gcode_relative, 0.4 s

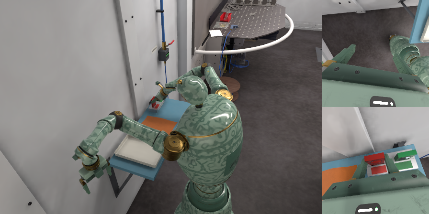R 658 -230 896, 67 20 -72, 30 -95 2, 50. L 241 579 1112, 0 0 -100, 0 -100 0, 110. Base. Camera -419 832 2017, 54 -57 -62, -76 -65 -6

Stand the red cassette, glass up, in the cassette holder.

T1 G91 G1 X0.6 Y-0.7 Z-10.4 A0.0 B0.0 C0.0 S39.4
